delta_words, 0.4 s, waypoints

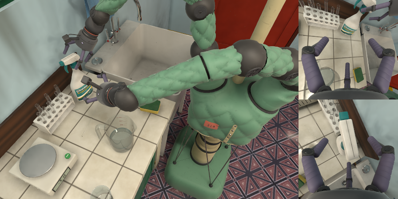R -326 636 721, -56 80 -23, -81 -47 34, 102. L -192 618 529, -55 58 60, 5 -70 71, 102. Camera 865, 1 78 62, 100 -1 0

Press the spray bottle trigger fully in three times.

R right 53 up 70 away 9 tipnear 2 ccw 3 tipleft 6 L right 1 up 1
